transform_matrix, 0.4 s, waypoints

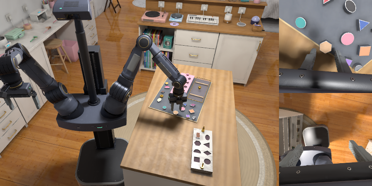R 396 -203 1284, 0 0 -100, 0 -100 0, 110. L 85 567 942, 0 0 -100, -10 100 0, 44. Base. Camera 1144 317 1983, -76 1 -65, 2 100 -1
right matrix: 1.000 -0.001 -0.001 0.396 -0.001 -1.000 0.000 -0.203 -0.001 0.000 -1.000 1.284; gripper: 0.110
left matrix: -0.995 -0.100 0.001 0.085 -0.100 0.995 0.001 0.567 -0.001 0.001 -1.000 0.942; gripper: 0.044
base: 0.000 0.000 0.000

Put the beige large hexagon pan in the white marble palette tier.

right matrix: 1.000 -0.001 0.000 0.396 -0.001 -1.000 0.001 -0.203 0.000 -0.001 -1.000 1.284
left matrix: -0.993 -0.116 0.000 0.082 -0.116 0.993 0.000 0.566 0.000 0.000 -1.000 0.935
